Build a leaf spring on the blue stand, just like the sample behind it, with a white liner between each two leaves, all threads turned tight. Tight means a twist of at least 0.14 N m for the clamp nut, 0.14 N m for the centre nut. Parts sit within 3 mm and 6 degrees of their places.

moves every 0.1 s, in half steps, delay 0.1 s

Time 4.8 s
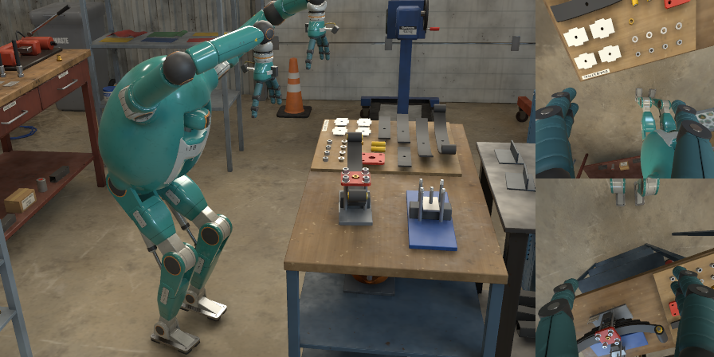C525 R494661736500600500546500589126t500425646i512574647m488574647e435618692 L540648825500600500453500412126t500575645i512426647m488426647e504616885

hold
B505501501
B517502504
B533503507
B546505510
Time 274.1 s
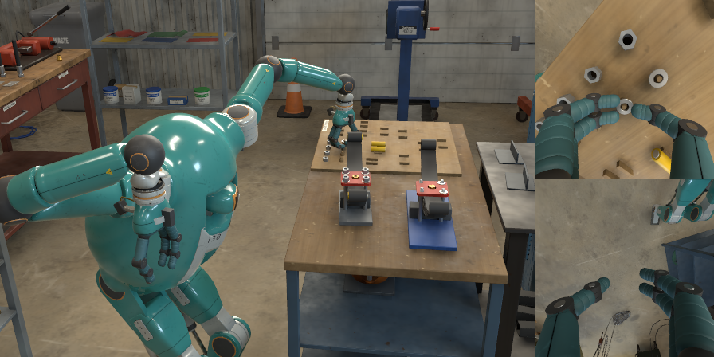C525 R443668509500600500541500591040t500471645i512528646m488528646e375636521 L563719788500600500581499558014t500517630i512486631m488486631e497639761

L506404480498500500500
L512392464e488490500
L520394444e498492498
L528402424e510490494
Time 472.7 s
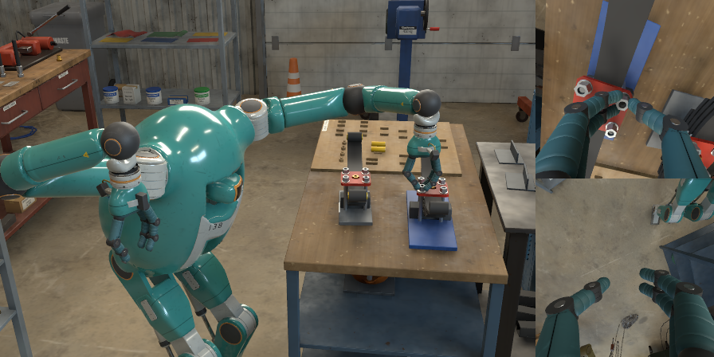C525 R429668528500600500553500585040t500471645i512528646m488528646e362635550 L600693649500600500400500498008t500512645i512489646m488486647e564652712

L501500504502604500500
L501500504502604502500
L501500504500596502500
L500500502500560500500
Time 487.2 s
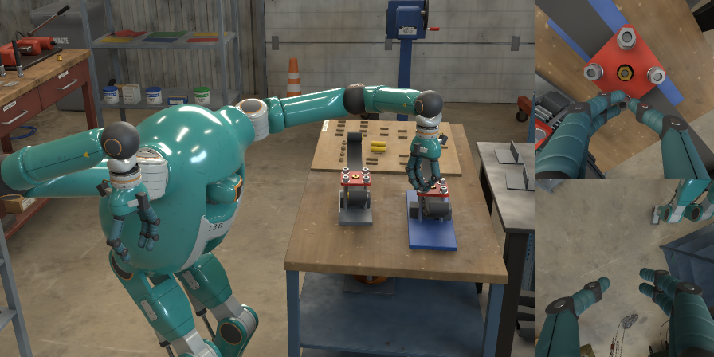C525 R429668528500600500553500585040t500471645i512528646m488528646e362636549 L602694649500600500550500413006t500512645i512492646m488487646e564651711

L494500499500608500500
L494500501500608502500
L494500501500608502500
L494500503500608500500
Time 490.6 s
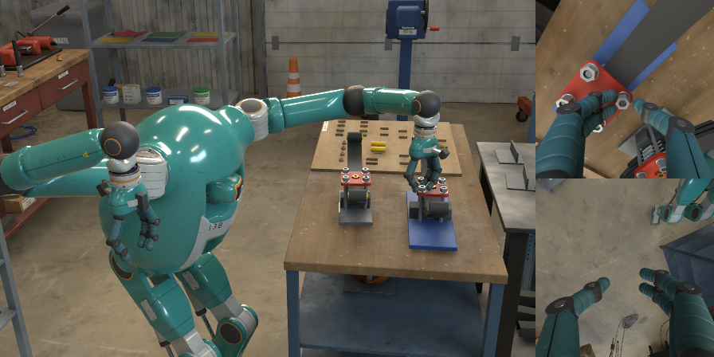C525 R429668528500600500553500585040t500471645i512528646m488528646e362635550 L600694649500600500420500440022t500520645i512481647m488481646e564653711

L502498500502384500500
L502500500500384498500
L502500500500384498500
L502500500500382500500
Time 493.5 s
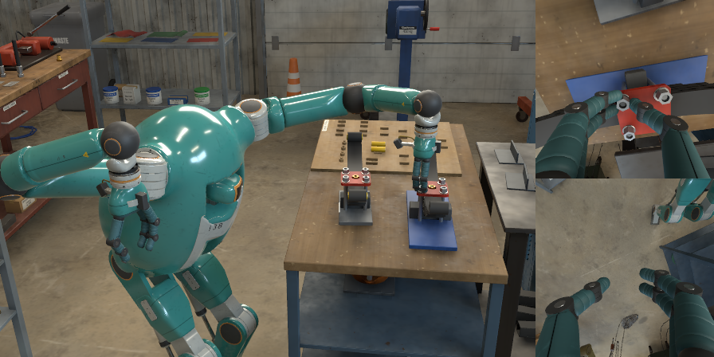C525 R429668528500600500553500585040t500471645i512528646m488528646e362636549 L601694650500600500538500592011t500514646i512489647m488484647e563651712

L502500500500544500500t500499500i500502499m500501500
L502500500500584500500t500493497i500505497m500505498
L502500498500602500500t500488495i500509495m500509497e500496498
L502500498500608500500t500485493i500512494m500511496
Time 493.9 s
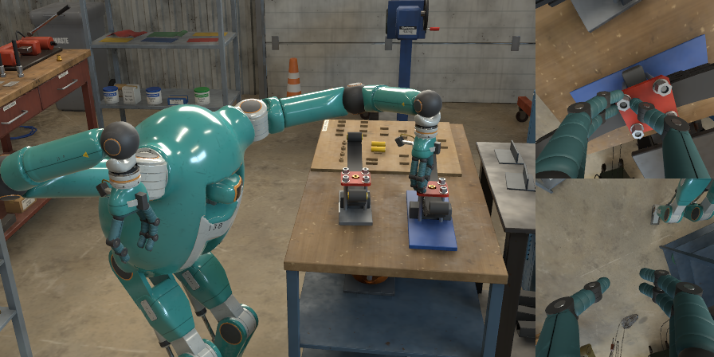C525 R429668528500600500553500585040t500471645i512528646m488528646e362636549 L601694650500600500566500575010t500514646i512490647m488485647e563651712

L502500498500608500500t500484493i500513494m500511496
L501500496500608500500t500483492i500514494m500513495
L499500496500608500500t500482492
L497500496500608500500
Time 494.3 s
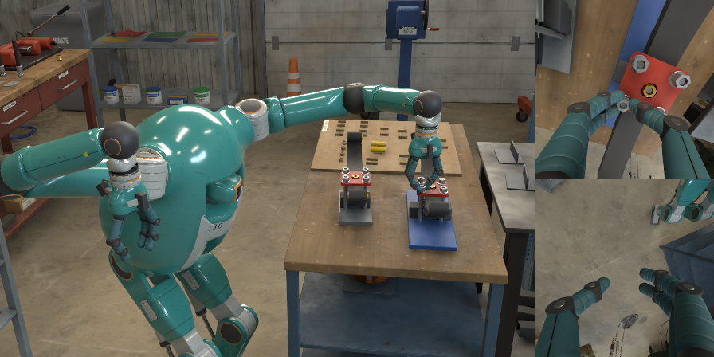C525 R429668528500600500553500585040t500471645i512528646m488528646e362636549 L602694649500600500600500504007t500513645i512492646m488486646e564651711

L497500494500606500500
L497500494500608502500
L495500495498608502500
L493500497498608500500
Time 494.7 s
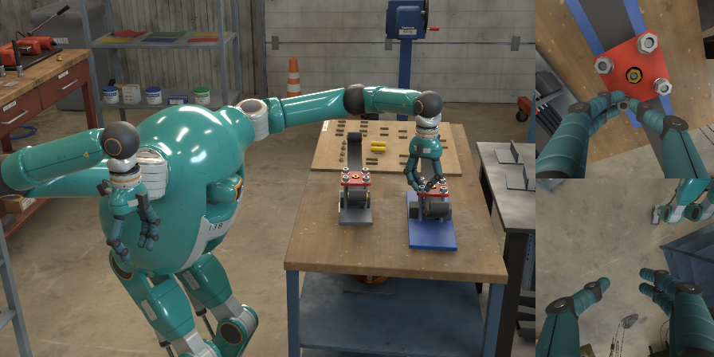C525 R429668528500600500553500585040t500471645i512528646m488528646e362636549 L602694649500600501572500431007t500513645i512492646m488487646e564652711

L493500497500608500500
L493500497500608500500
L492500497500608502500
L492500499500608502500e499498504
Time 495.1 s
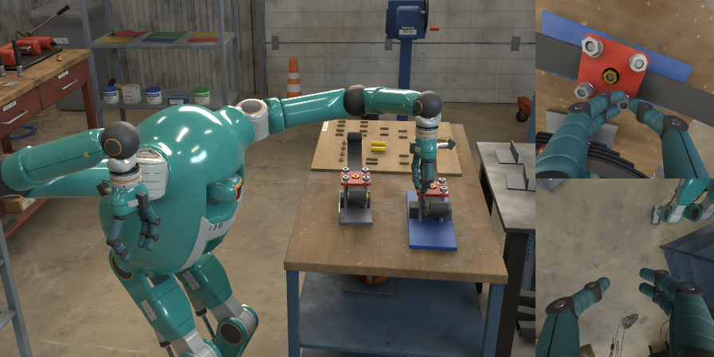C525 R429668528500600500553500585040t500471645i512528646m488528646e362636549 L602694649501600500500500400007t500513645i512492647m488487646e564652711

L492500501500608502500e499494504
L492500501500608502500
L492500503500610502500
L495500505500610502500t500483491i500516492
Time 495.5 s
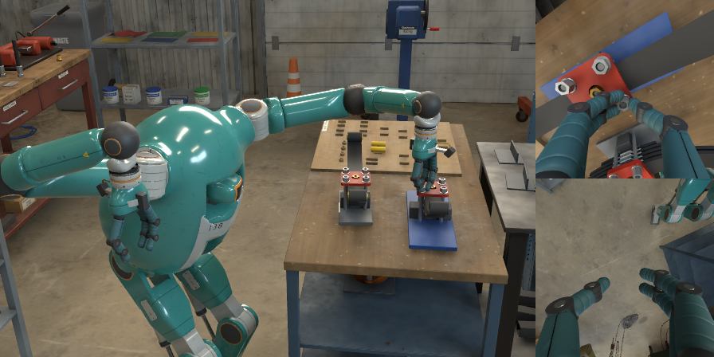C525 R429668528500600500553500585040t500471645i512528646m488528646e362636549 L601694648501600500428501431007t500512645i512491647m488486646e564652711

L495500505500608502500
L497500507500606502500
L499500508500606502500
L499500508502608502500
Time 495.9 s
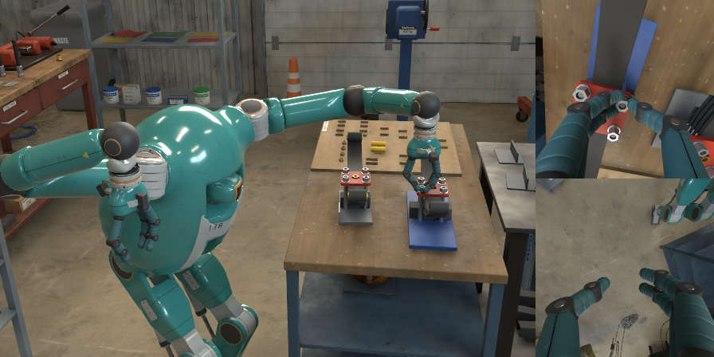C525 R429668528500600500553500585040t500471645i512528646m488528646e362636549 L600694648501600499400501505006t500512645i512492647m488486646e564653711

L503498506500608500500t500485493i500504498m500515494
L505500505500600500500
L504500499500564500500t500484493i500500501m500516494
hold
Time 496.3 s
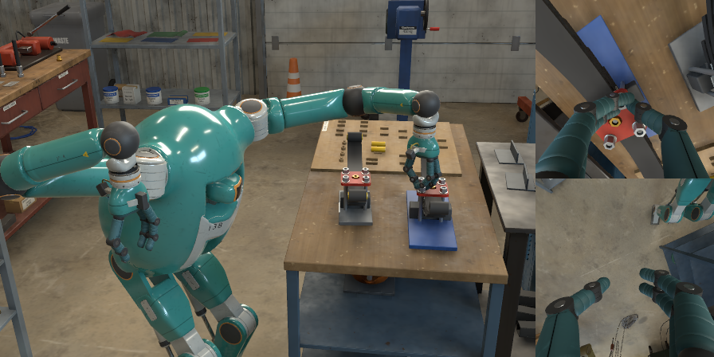C525 R429668528500600500553500585040t500471645i512528646m488528646e362636549 L600694650500600500433500574000t500510644i512505640m488487646e563653712

Lt500485493i500501501m500513495
L500500500
hold
Lt500484492i500501500m500514494
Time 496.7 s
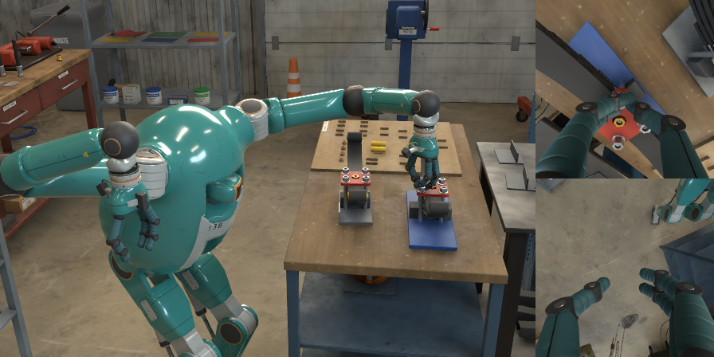C525 R429668528500600500553500585040t500471645i512528646m488528646e362636549 L600694650500600500441500581000t500509644i512506640m488488646e564653712

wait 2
L501492496
L501486496t500491495i500495502m500510496
L501478494t500503500i500484505m500501499
L499480494t500513502i500478505m500492501
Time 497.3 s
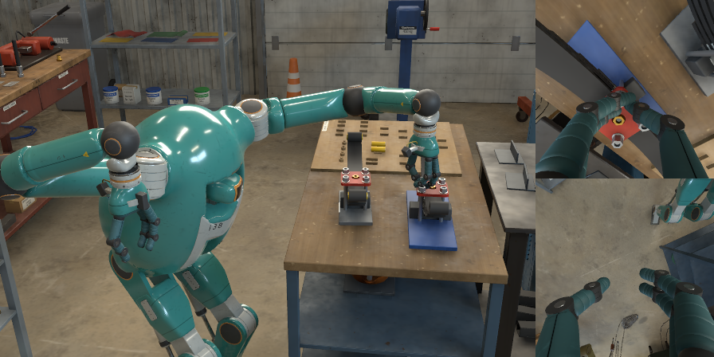C525 R429668528500600500553500585040t500471645i512528646m488528646e362636549 L601693651500600500441500581000t500506643i512505641m488490646e564653712

L498488498t500515504m500489502
Li500486503
hold
Lt500502500
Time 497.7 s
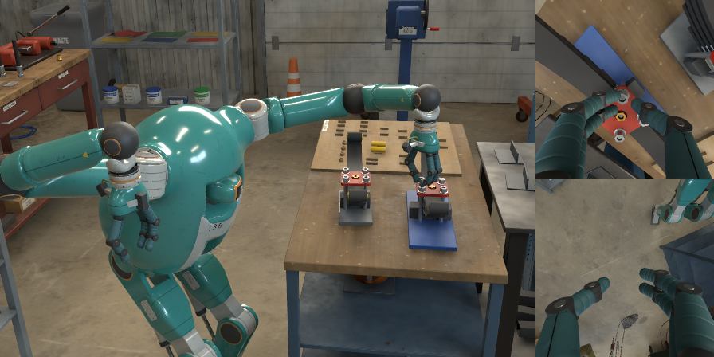C525 R429668528500600500553500585040t500471645i512528646m488528646e362636549 L601690650500600500441500581018t500518645i512485646m488483647e564651711

hold
Li500499500
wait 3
L500500498500492500500
L499500496500484500500
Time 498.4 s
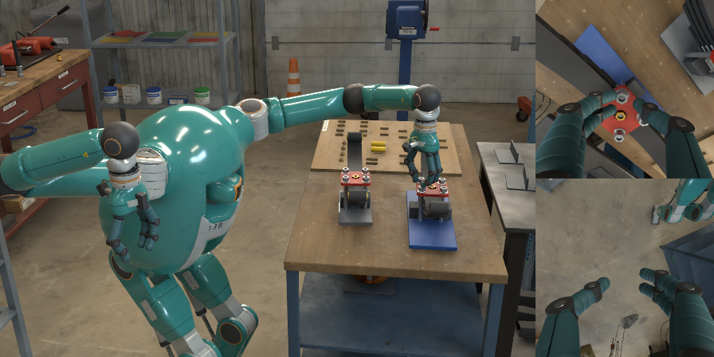C525 R429668528500600500553500585040t500471645i512528646m488528646e362636549 L601690650500600500440500580022t500520645i512481647m488481647e564651711

L499500496500482500500
L500500498500484500500
L500500500500490500500
hold
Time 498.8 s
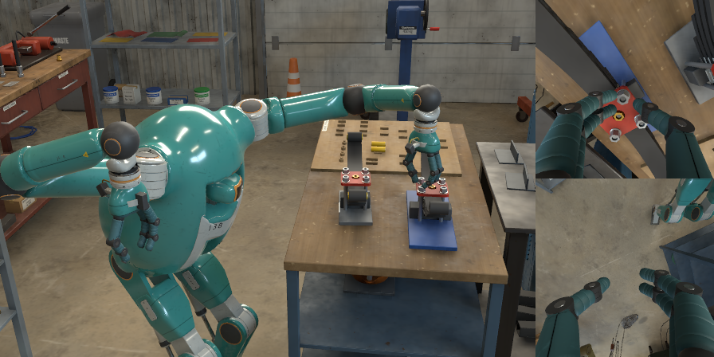C525 R429668528500600500553500585040t500471645i512528646m488528646e362636549 L601690649500600500431500572022t500520645i512481647m488481647e564652711

hold
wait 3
L498500502
hold
L500500500
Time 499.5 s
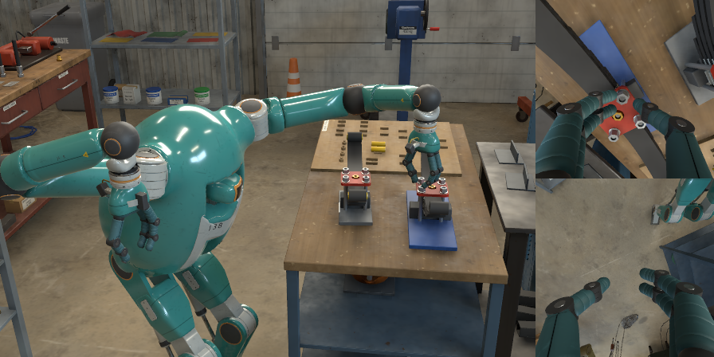C525 R429668528500600500553500585040t500471645i512528646m488528646e362636549 L600690650500600500430500572022t500520645i512481647m488481647e564652711

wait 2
L500502500
L500508500
L500512500
L500512500
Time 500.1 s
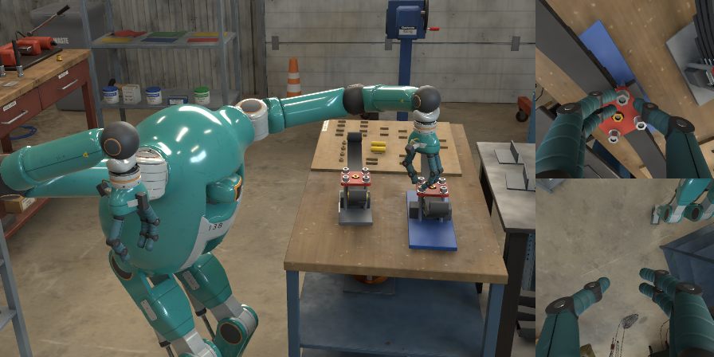C525 R429668528500600500553500585040t500471645i512528646m488528646e362636549 L600691650500600500430500572022t500520645i512481647m488481647e564652711

L500512500
L500512500
L500510500
L500506500
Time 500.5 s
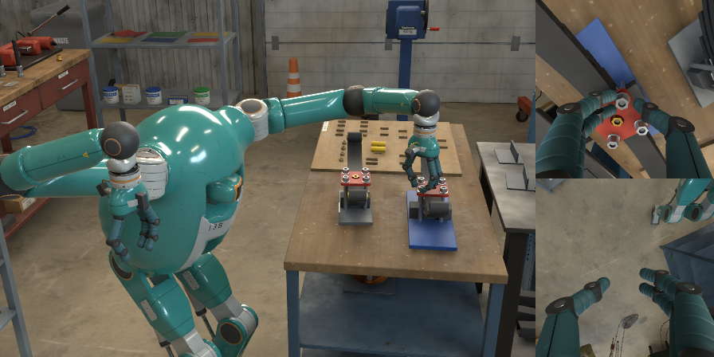C525 R429668528500600500553500585040t500471645i512528646m488528646e362636549 L600693650500600500430500572022t500520645i512481647m488481647e564653712

hold
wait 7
L502500500500498500500
L502500500500496500500
hold
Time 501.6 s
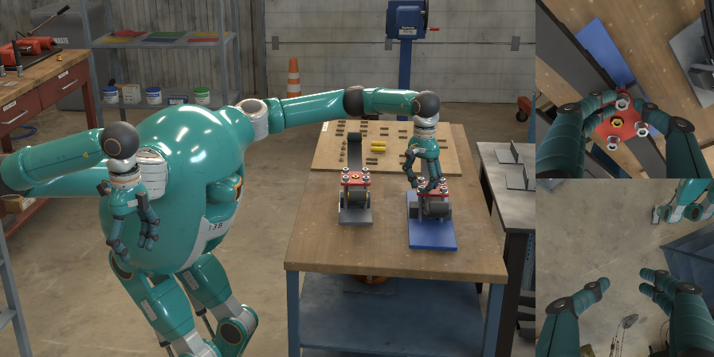C525 R429668528500600500553500585040t500471645i512528646m488528646e362636549 L601694650500600500430500571022t500520645i512481647m488481647e564653712

hold
hold
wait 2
L500500500500492500500
L500500500500452500500
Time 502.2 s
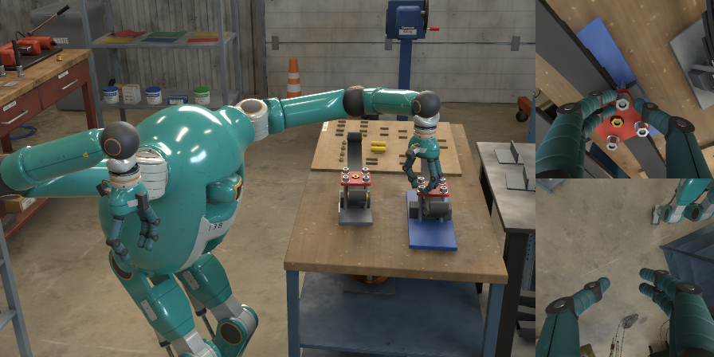C525 R429668528500600500553500585040t500471645i512528646m488528646e362636549 L601694649500600500428500570022t500520645i512481647m488481647e564653712

L500500498500408500500
L500500498500390500500
L500500498500386500500
L500500498500386498500
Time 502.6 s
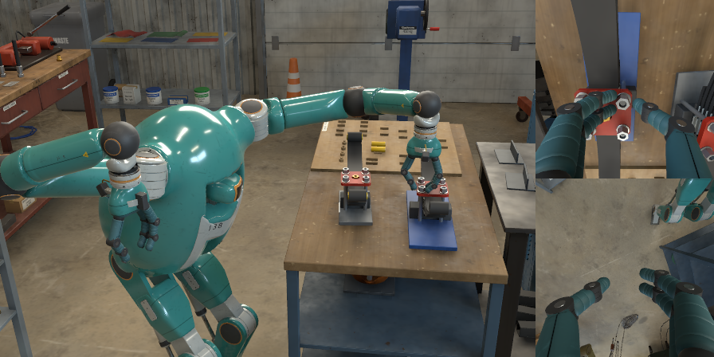C525 R429668528500600500553500585040t500471645i512528646m488528646e362636549 L601694649500600500401500511022t500520645i512481647m488481647e564653711

L500500498500386498500
L500500498500386500500
L502500498500386500500
L502500498500386500500e500492498
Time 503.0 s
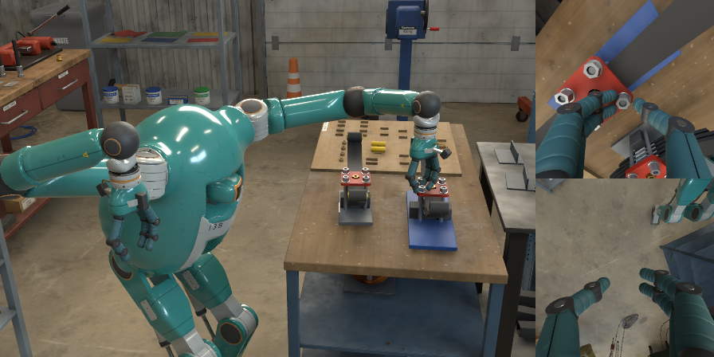C525 R429668528500600500553500585040t500471645i512528646m488528646e362636549 L601694649500600500427500432022t500520645i512481647m488481647e564654711

L502500500500386498500
L502500500500386498500
L502500500500386500500
L502500500500386500500
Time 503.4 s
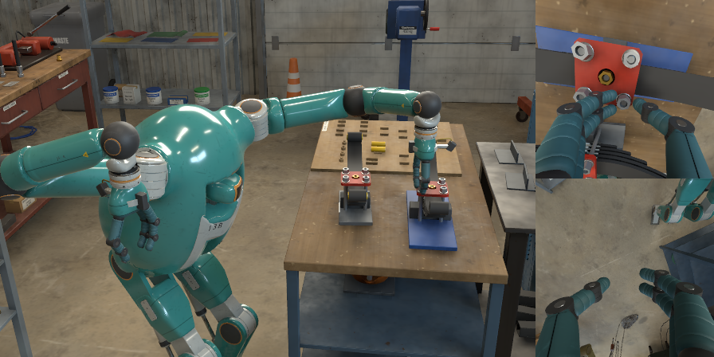C525 R429668528500600500553500585040t500471645i512528646m488528646e362636549 L601694649501600500504500400022t500520645i512481647m488481647e564653711

L502500500500386500500
L502500502500386500500
L500500502500386500500
L500500502500384498500
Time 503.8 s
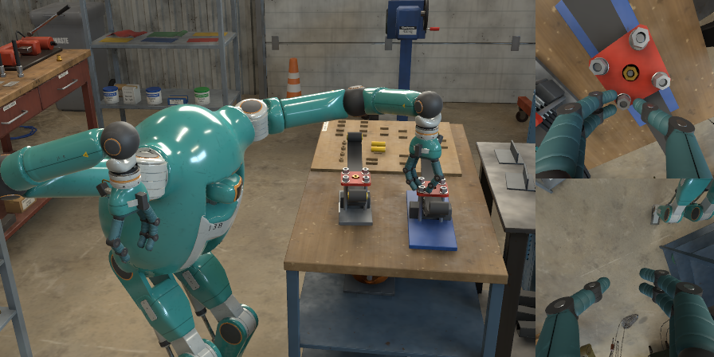C525 R429668528500600500553500585040t500471645i512528646m488528646e362636549 L602694649500600500578500438022t500520645i512481647m488481647e564653711

L500500502500384498500
L500500502500386500500
L500500502500386500500e498490502
L500500502500386500500
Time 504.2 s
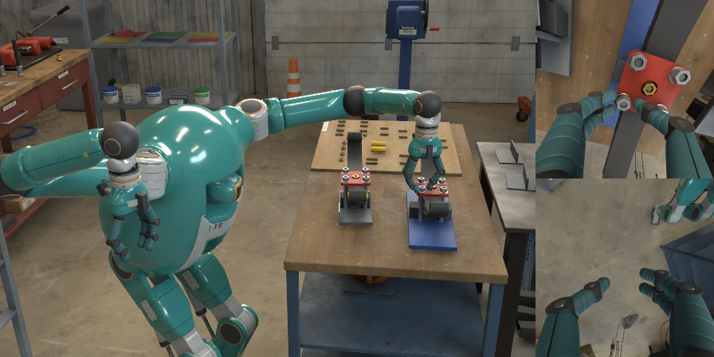C525 R429668528500600500553500585040t500471645i512528646m488528646e362636549 L602694649500600500598500519022t500520645i512481647m488481647e564653711

L498500502500386500500
L498502502500386500500
L500500502500394498500
L500500502500434500500
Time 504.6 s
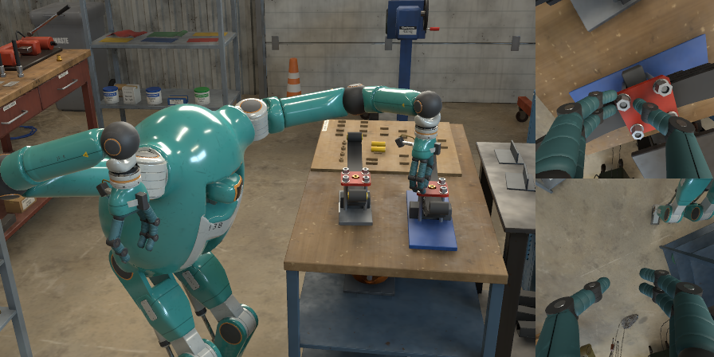C525 R429668528500600500553500585040t500471645i512528646m488528646e362635550 L601694650500600500550500587022t500520645i512481647m488481647e564652712

L500500500500476500500
L500500500
L500500500500500500500
hold
hold
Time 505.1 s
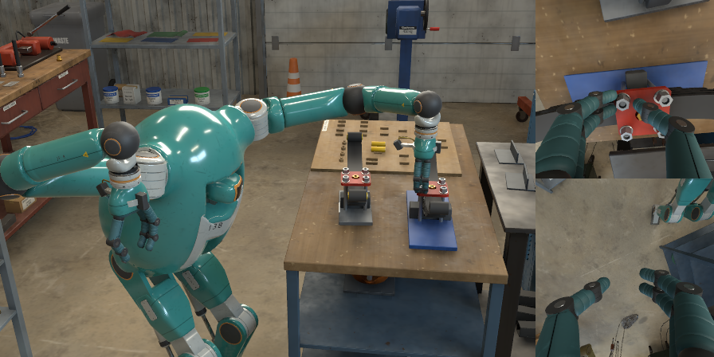C525 R429668528500600500553500585040t500471645i512528646m488528646e362635550 L601694650500600500532500595022t500520645i512481647m488481647e563652712

L500500500500504500500t500496500i500504500m500505500
L500500500500506500500t500495500i500505500
Lt500495500i500505500m500506500
L500500500500502500500t500495500i500505500m500506500
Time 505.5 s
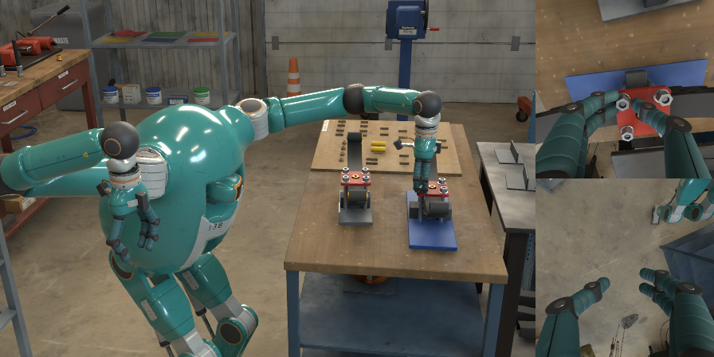C525 R429668528500600500553500585040t500471645i512528646m488528646e362635550 L601694650500600500534500594015t500516645i512485647m488485647e563652712

Lt500495500i500505500m500501499
Lt500497500i500505500m500500499
Lt500497499i500503499m500505499
L500500502500508500500t500490495i500509496m500511496
L500500500500544500500t500486493i500512494m500514495
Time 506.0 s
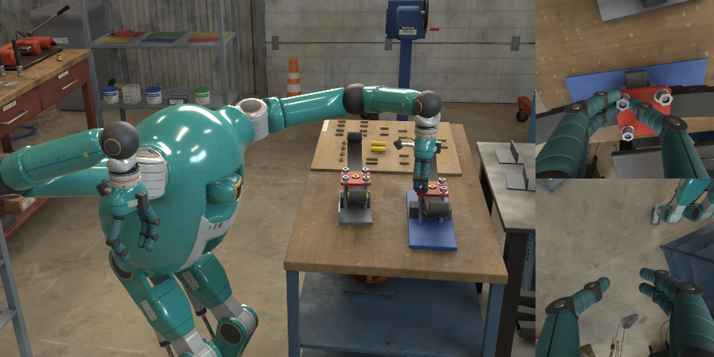C525 R429668528500600500553500585040t500471645i512528646m488528646e362635550 L601694650500600500535500594010t500513646i512487648m488486647e563652712

L502500500500584500500m500512495
L500500500500606500500t500485493i500515493m500513495
L498500500500474500500t500484492
Li500516493
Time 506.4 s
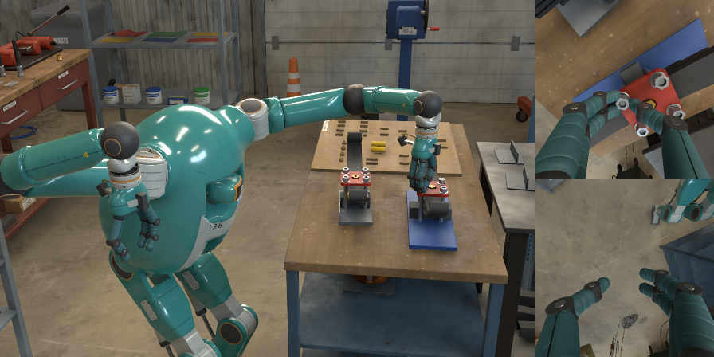C525 R429668528500600500553500585040t500471645i512528646m488528646e362635550 L602694649501600499577500564009t500513645i512486647m488489647e564652712

hold
Li500513494m500514494
hold
Lt500489496i500508497m500510497
Lt500497499i500502499m500502499
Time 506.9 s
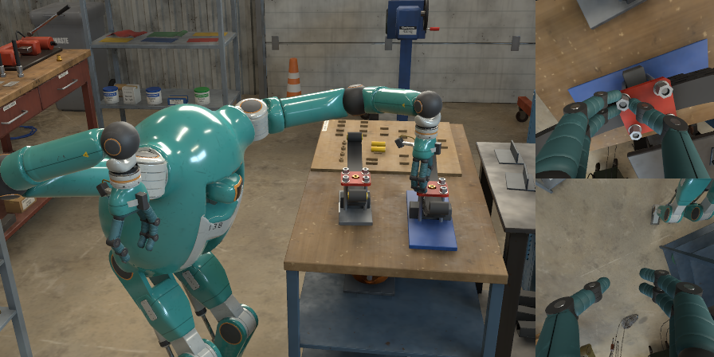C525 R429668528500600500553500585040t500471645i512528646m488528646e362635550 L602694650500600500554500584010t500513645i512487647m488487647e564652712

Lt500501500i500499500m500499500
Lt500502500i500497500m500498500
L500500500t500503500i500496500m500497500
Lt500505500i500495500m500494500
Lt500505500
Lt500503500
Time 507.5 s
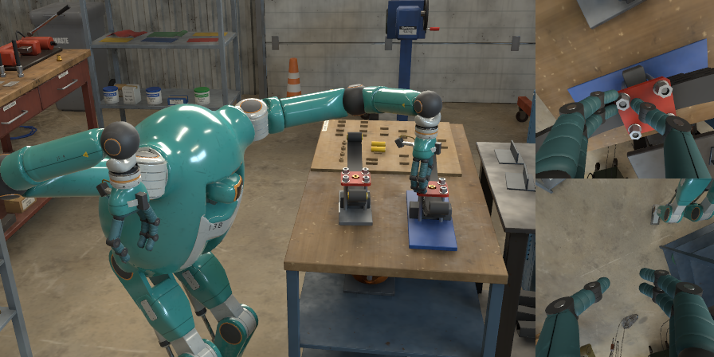C525 R429668528500600500553500585040t500471645i512528646m488528646e362635550 L602694650500600500554500584018t500518646i512482647m488483647e564652712

hold
Lm500500499
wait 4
L500498500
L500494500
L500490500
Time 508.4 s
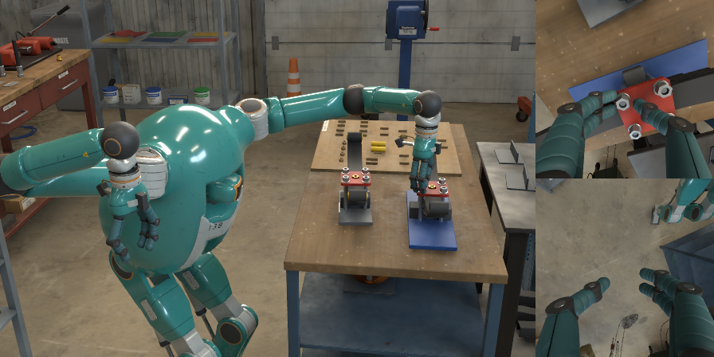C525 R429668528500600500553500585040t500471645i512528646m488528646e362635550 L602694650500600500554500584022t500520646i512481647m488481646e564652712

L500486500
L500486500
L500490500
L500494500
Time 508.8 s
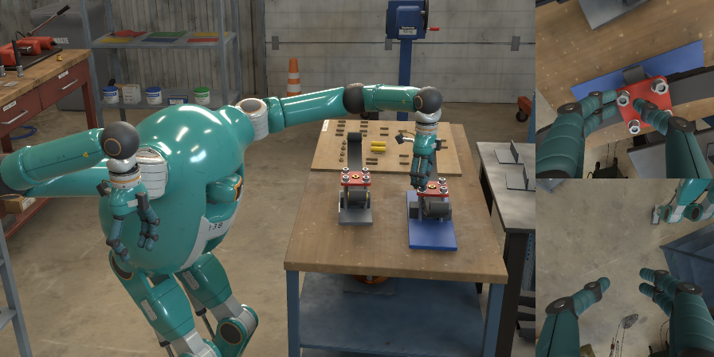C525 R429668528500600500553500585040t500471645i512528646m488528646e362635550 L602691650500600500554500584022t500520646i512481647m488481646e563651711

hold
hold
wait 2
L502476502t500498500i500503500m500501501
L509456505500506500500t500496500i500504500m500504501
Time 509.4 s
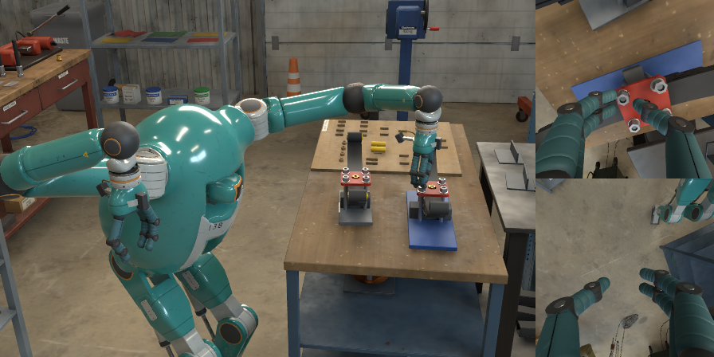C525 R429668528500600500553500585040t500471645i512528646m488528646e362635550 L602690650500600500554500584022t500520646i512481647m488481646e563651711

L529472518500522500500t500499500i500502499m500501500
L547506530500536500500t500494498i500505498m500505498
L540534527500530500500t500499500i500501500m500502500
L520548513500516500500
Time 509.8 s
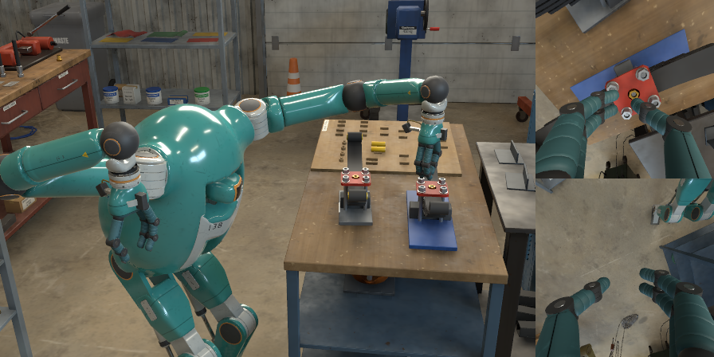C525 R429668528500600500553500585040t500471645i512528646m488528646e362635550 L607686653500600500566500575015t500516645i512485646m488484646e563649710

L507540505502506500500
L500526502
L500512498
L500506500
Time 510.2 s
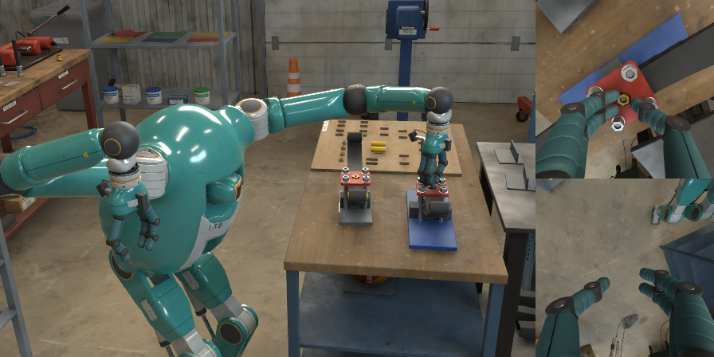C525 R429668528500600500553500585040t500471645i512528646m488528646e362635550 L610694655500600500571500570014t500516645i512485647m488485647e564652711

L500502500
hold
Li500501500
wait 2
L500502502500504500500t500495500i500506500m500506500
L500502502500506500500
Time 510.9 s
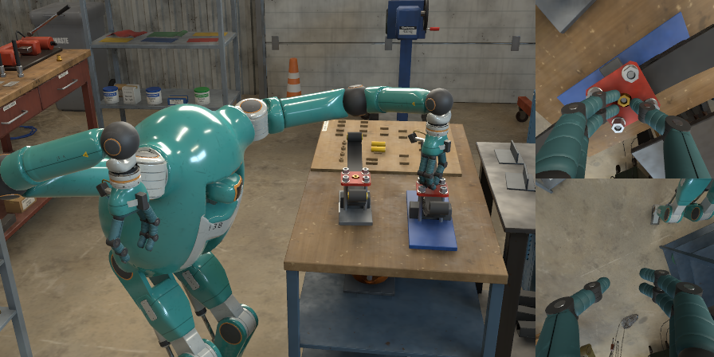C525 R429668528500600500553500585040t500471645i512528646m488528646e362635550 L610694655500600500571500570013t500516645i512486647m488485647e564652711

L500502502500504500500t500495500i500506500
Lt500495500i500506500m500506500
L500502500t500501500i500506500m500506500
Lt500495498i500504498m500504498
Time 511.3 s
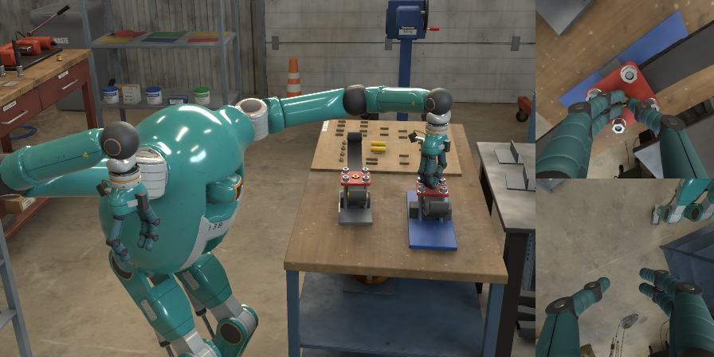C525 R429668528500600500553500585040t500471645i512528646m488528646e362635550 L610694655500600500573500568002t500511646i512492647m488491647e564652711

Lt500492497i500506497m500506497
hold
L502506502t500494498m500506498
L502510502t500494498i500507497m500507497
hold
Lt500493497i500508497m500508497
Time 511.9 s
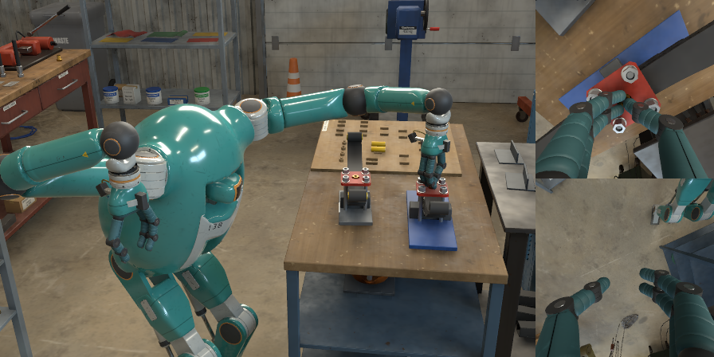C525 R428668528500600500553500585040t500471645i512528646m488528646e362635550 L610694655500600500573500568000t500507644i512493647m488492647e564652711

hold
Lt500491496i500509496m500510496
L502510502500502500500
L502510502500514500500t500490495i500511495m500511495
L502510500500526502500
L502510500502532502500t500488494i500512494m500512494
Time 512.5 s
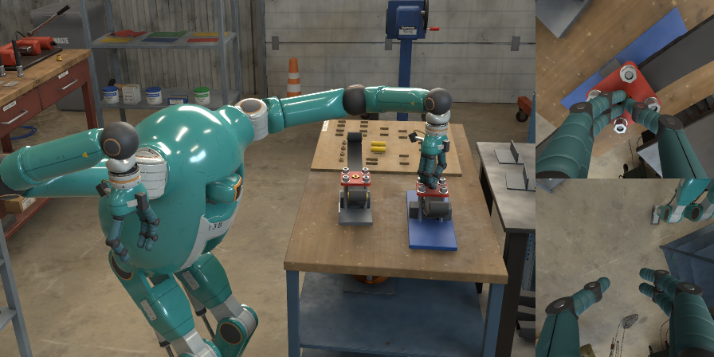C525 R428668528500600500553500585040t500471645i512528646m488528646e362635550 L610694655500600499578500563000t500506644i512493647m488492647e564652712

L502510500502530500500
L502510500500520500500t500487493i500513494m500513494
hold
Lt500485492i500514493m500515493
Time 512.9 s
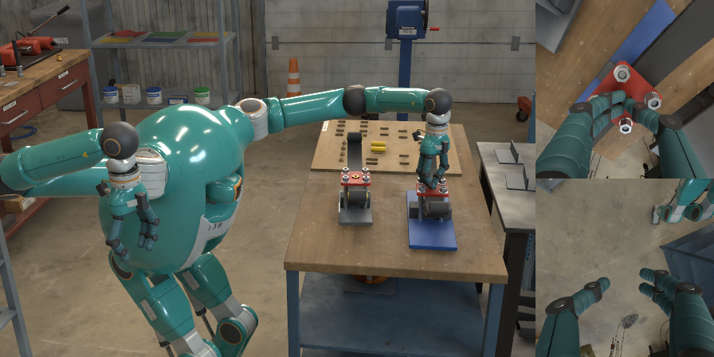C525 R428668528500600500553500585040t500471645i512528646m488528646e362635550 L610694655500600500587500549000t500506644i512493647m488492647e564652711

hold
Lt500483491i500516492m500516492
hold
L502510500500502500500t500482490i500517492m500517492
L502510500500514500500
L502510500500526500500t500481489i500518491m500518491
L502510500500532500500t500480488i500519490m500519490
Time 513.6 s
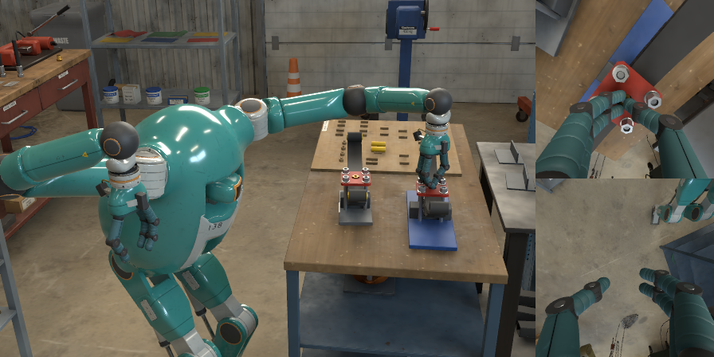C525 R428668528500600500553500585040t500471645i512528646m488528646e362635550 L610694655500600500590500543000t500506644i512493647m488492647e564653711

L502510500500532500500
L502510500500520502500t500478488i500520490m500520490
Lt500478486i500520489m500521489
L502510500502502500500
